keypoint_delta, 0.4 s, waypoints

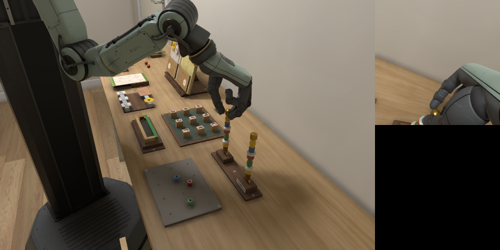R 104 357 627, 0 100 0, 100 0 2, 8, tips 27 42 148, 28 74 150, 2 64 150, -14 50 75. Camera 528, 0 54 84, 100 0 0

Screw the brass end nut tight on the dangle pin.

R500500500494499500506499500t496497500i504499500m502505501r500500500
